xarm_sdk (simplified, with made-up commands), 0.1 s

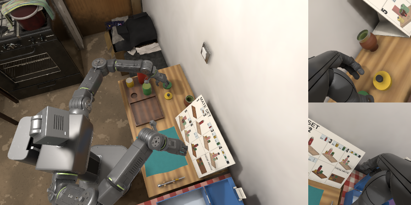R 567 -14 415, 0 0 -100, 100 0 0, 81, tips 13 -10 103, 18 89 104, 3 90 105, -11 90 102, -24 88 86. L 505 478 139, -1 -1 -100, -100 9 1, 39, tips 13 -13 105, 20 -65 105, 6 -64 105, -8 -34 56, -18 -33 50. Base. Camera 521 -228 1300, -5 44 -90, 100 3 -4
right.set_servo_cartesian([566.9, -14.3, 415.0, -179.9, 0.1, 90.0])
right.set_gripper_position(850)
right.move_thumb(12.6, -10.4, 103.3)
right.move_index(17.7, 89.0, 104.3)
right.move_middle(3.3, 89.6, 105.3)
right.move_ring(-10.5, 89.9, 102.2)
right.move_little(-23.7, 87.8, 85.8)
left.set_servo_cartesian([505.4, 477.9, 138.9, 179.6, -0.5, -95.1])
left.set_gripper_position(413)
left.move_thumb(12.9, -13.0, 104.6)
left.move_index(19.8, -65.2, 105.3)
left.move_middle(5.5, -64.4, 105.3)
left.move_ring(-8.4, -34.2, 55.7)
left.move_little(-17.7, -32.6, 49.7)
base.move(0.0, 0.0, 0.0)

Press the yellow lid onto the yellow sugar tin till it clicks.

right.set_servo_cartesian([567.0, -14.9, 414.8, -179.9, 0.1, 90.0])
left.set_servo_cartesian([532.1, 471.0, 104.8, 180.0, 0.1, -82.5])
left.set_gripper_position(199)
left.move_thumb(13.4, -23.3, 102.6)
left.move_index(19.3, -60.5, 104.3)
left.move_middle(5.0, -59.4, 103.8)
left.move_ring(-8.5, -34.3, 54.7)
left.move_little(-17.4, -32.5, 49.6)
base.move(0.1, 0.2, 0.0)
